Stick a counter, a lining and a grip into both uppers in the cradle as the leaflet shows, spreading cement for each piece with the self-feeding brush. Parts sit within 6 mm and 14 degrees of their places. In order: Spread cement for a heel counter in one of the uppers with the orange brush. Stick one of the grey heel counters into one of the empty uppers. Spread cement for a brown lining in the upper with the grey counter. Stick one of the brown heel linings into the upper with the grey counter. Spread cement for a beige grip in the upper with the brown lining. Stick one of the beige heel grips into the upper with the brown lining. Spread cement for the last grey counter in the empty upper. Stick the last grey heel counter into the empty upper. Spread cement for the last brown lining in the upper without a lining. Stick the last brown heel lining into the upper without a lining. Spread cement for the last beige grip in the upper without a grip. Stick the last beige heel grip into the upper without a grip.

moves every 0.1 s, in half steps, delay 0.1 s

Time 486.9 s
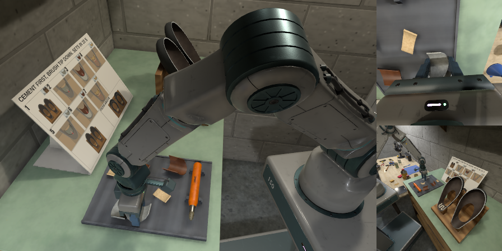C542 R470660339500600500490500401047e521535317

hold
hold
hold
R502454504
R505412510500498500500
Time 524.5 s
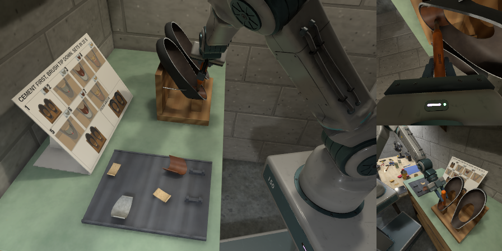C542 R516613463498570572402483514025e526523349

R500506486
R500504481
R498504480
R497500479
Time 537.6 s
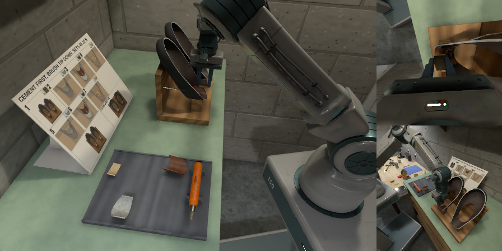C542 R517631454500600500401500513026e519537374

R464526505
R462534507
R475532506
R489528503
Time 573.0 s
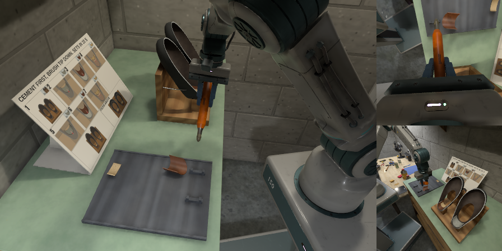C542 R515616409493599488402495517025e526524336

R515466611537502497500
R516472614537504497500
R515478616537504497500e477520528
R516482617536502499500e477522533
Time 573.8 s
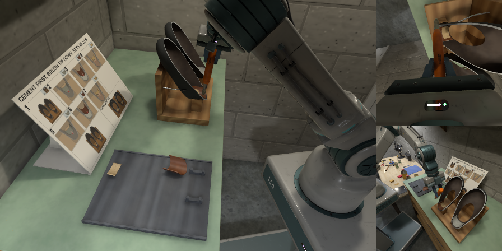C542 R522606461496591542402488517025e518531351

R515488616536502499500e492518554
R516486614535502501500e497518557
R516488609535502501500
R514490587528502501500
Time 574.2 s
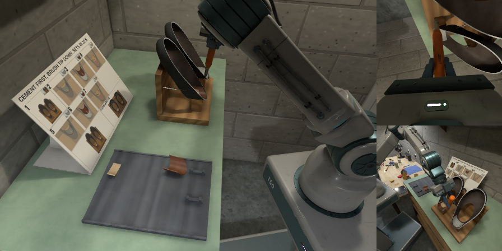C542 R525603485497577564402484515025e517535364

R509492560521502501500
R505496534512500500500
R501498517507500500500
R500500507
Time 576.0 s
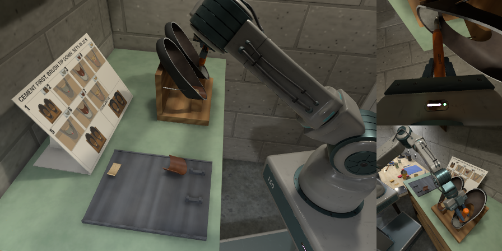C542 R521614500497570572402483513025e515543376

R527498495
R527498495
R524500496
R517502492
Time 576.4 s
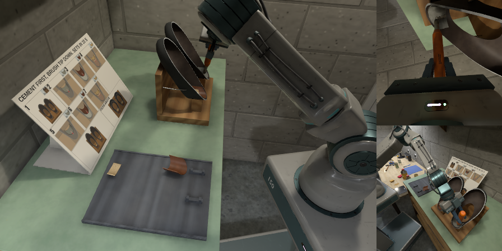C542 R526613499497570572402483513025e518540377

R507504485
R500504481
R499504483
R489500491
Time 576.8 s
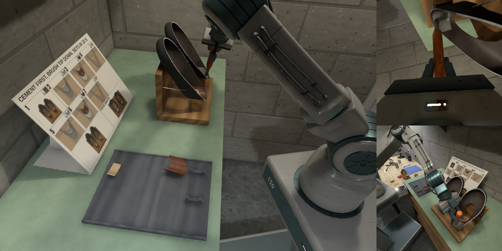C542 R527614496497570572402483513025e520537376

R479500499
R473500502
R472500504
R472498504
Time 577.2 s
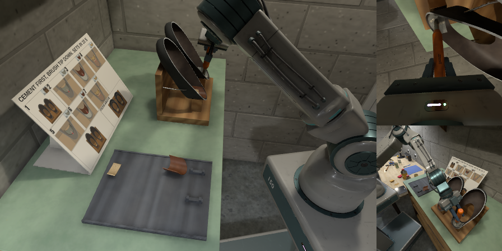C542 R522614496497570572402483513025e517540374

R476498501
R483498494
R491498487
R496494483e495500482
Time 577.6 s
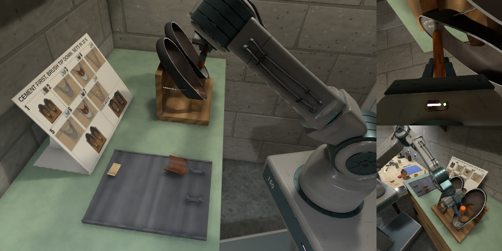C542 R518614495497570572402483513025e515542372

R501494484
R509496489
R520498494
R527500495
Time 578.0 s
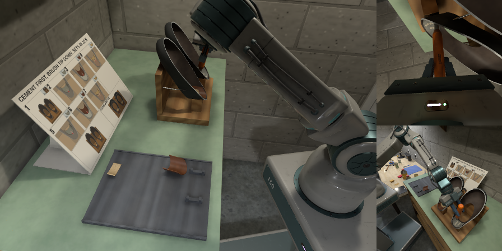C542 R519613493497570572402483513025e515541369

R527500495
R527500495
R524500496
R515498498
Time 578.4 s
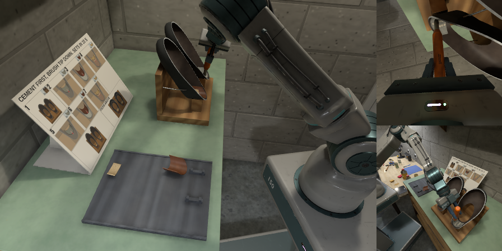C542 R525613492497569572402483513025e519536371

R509496501
R507484504
R509474508
R508480505
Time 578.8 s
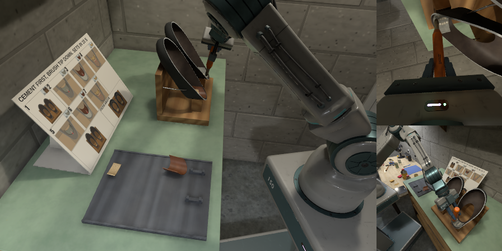C542 R527611492497570572402483513025e520534371

hold
hold
hold
R500468477496500500500
R499444450488500500500e493488444
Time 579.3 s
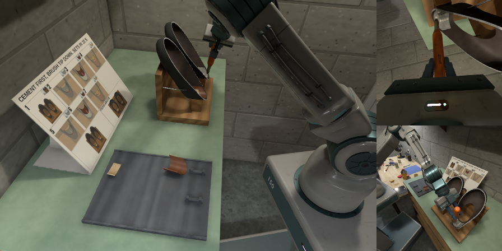C542 R528609493497570571402483513025e521533369

R493458418478500501500e489490431
R484494398469498500500e491492435
R479514390465498499500e496492439
R480518386464498501500e500492443
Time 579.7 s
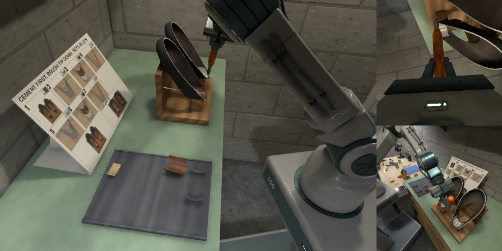C542 R526603475496581558402485515025e520530355

R479518383462498500500
R478516385462498500500
R478516385462498500500
R479518383463498503500e514486459
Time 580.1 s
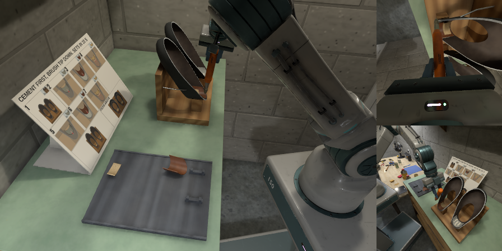C542 R521607450496594535402489517025e522527344

R479520383461496502500e513488464
R479522383461496502500e515486469
R481528384461496502500
R481534387461498502500
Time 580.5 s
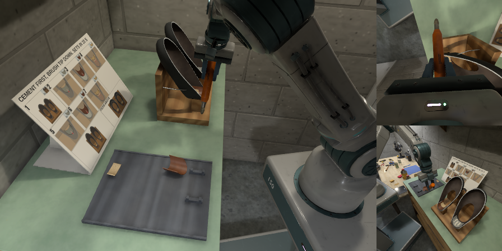C542 R518611429494599512402492517025e524525338

R482540390461498502500
R484544391461498502500e503500495
R484550393461496502500e496506500
R485556396463496503500e489510507
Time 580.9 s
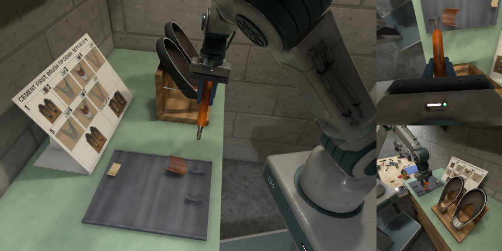C542 R514620403493598481401496517025e526524336

R488560403463498503500e480514516
R489562405463498503500e475522522
R489566408463498503500e468532525
R491566409463498503500e462540526
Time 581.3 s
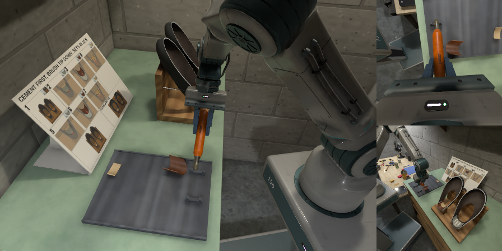C542 R511631384492591459401499515025e522526338

R492568412463498503500e456550529
R492570422465498504500e452560531
R495570447477498502500
R498566473492500502500
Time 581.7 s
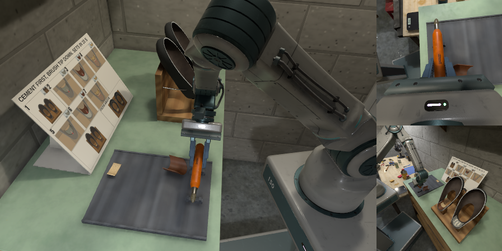C542 R509648365492575435401501513025e511540345

R499552490
R501536498
R502520501
R502510501
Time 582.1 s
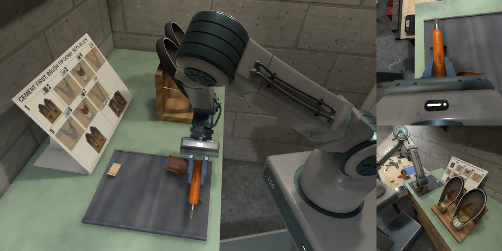C542 R509657362491574434401500513025e508546347

R500504500
hold
hold
R500500500500500500540
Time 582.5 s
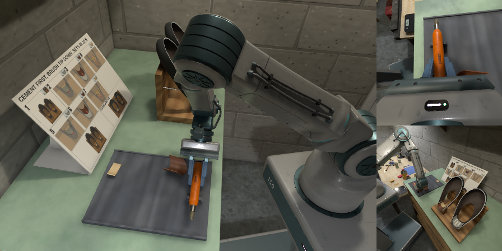C542 R509658363491574434401500513025e507547347

R500500500500500500540
R500500500500500500540
R500500500500500500515
hold
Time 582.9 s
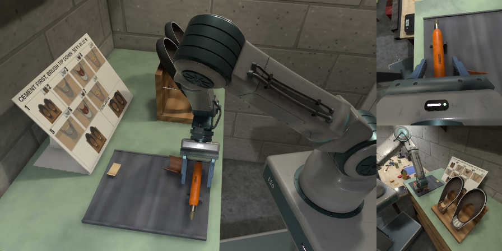C542 R509658363491574433401500513070e507547347

hold
R497476501
R492434505503500499500e531450477
R485418517519504496500e547430444
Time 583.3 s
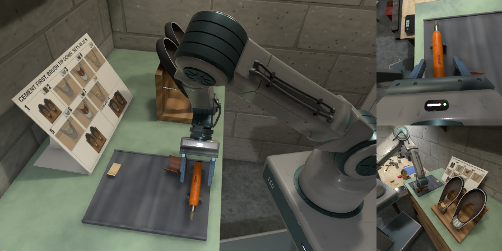C542 R508655363491574434401500513070e508545347

R472440534548510488500
R460472548568514481500
R452496557576518481500e527504371
R456506555568518486500e511534384
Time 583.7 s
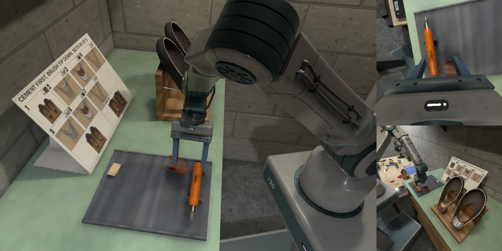C542 R502644371495593465402503522070e518533329

R466510543550512491500e500542413
R479510527534508495500
R488506516520504498500
R495504508510502499500
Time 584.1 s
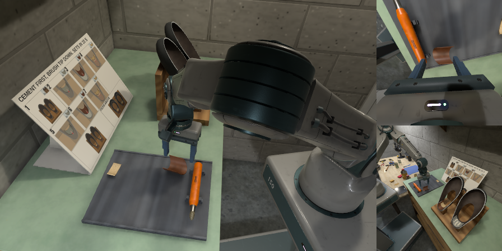C542 R496646378500600497405501531070e519540311

hold
R499502502
hold
hold
hold
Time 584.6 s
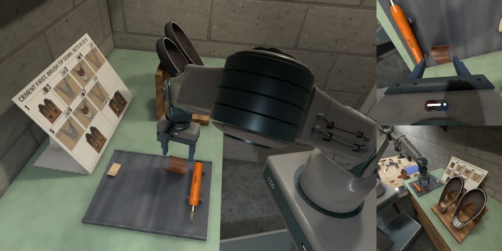C542 R495646379500600499405500531070e519541309

R500528500500500500460
R500554500500502500460
R499558502500502500460
R500544500500500500480
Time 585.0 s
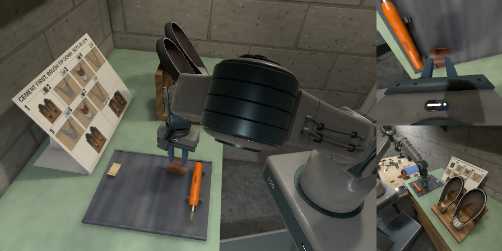C542 R495654379500600499405500532025e516544310

R502534501
R502526501e488520500
R500518500
R500508500
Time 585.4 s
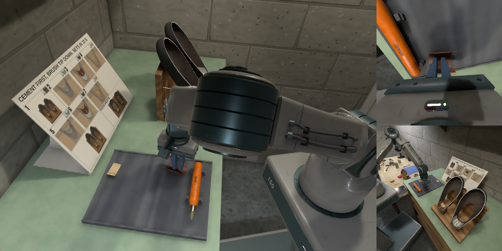C542 R495661379500600500405500532009e513549312

R500504500
hold
hold
R496502502
R491502504
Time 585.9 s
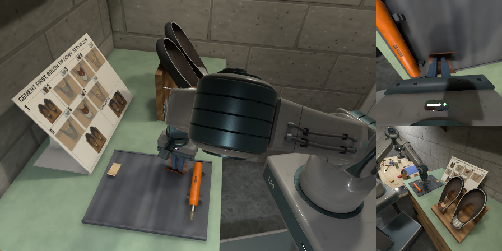C542 R495661379500600500405500532009e512550312

R487502506
R484502507
R484502507
R488502504
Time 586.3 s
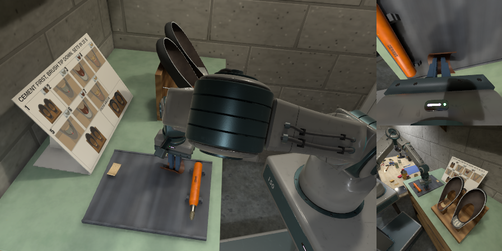C542 R492661380500600500405500532009e512551312

R493494503
R497488501
hold
R500496500
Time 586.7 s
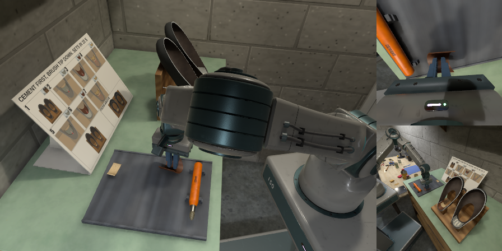C542 R491659381500600500405500532009e512550313

hold
hold
R503478499500500500540
R504458498500500500540
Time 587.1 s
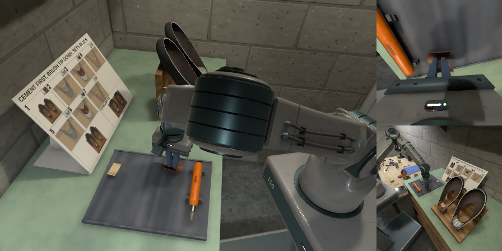C542 R491658381500600500405500532020e512549312

R504454498502500501540
R504466498500500500526e515484488
R501480498
R500490500
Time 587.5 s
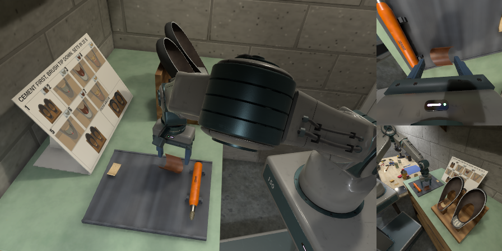C542 R492650380500600500405500532075e516545311

hold
hold
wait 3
R500520500500500500494
R500542500
